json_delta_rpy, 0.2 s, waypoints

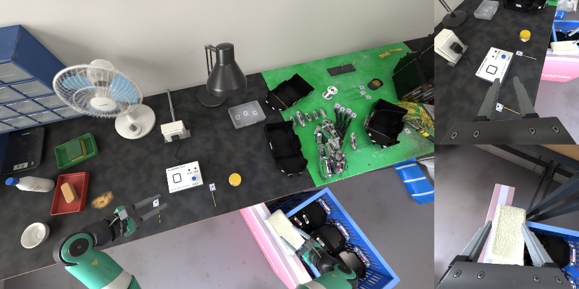R 139 -332 672, 40 30 -87, 59 -81 0, 66. L 272 206 898, 43 -51 -74, -76 -65 0, 30. Base. Head 0 69. Camera 256 0 1511, 36 0 -93, 0 -100 0

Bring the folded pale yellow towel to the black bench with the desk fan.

{"right": {"position": {"x": 7.9, "y": 0.1, "z": -13.0}, "rotation": {"roll": 0.0, "pitch": 0.0, "yaw": -1.0}}, "left": {"position": {"x": 0.3, "y": 0.1, "z": 0.0}, "rotation": {"roll": -0.1, "pitch": 0.0, "yaw": 0.0}}, "base": {"forward": -0.1, "left": 0.2, "turn_left": 0.0}}
